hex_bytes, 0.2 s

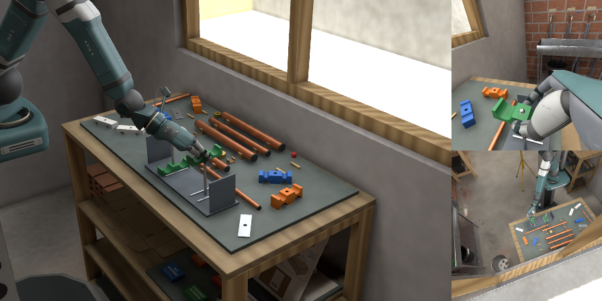R -65 698 1282, 58 73 36, 54 0 -84, 14, tips 15 26 124, 16 67 125, 7 45 63. Base. Camera 853, 0 47 88, 100 1 0

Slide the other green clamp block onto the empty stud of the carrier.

7F58028037CA8E6854FEB800800800800800800800800800800800800
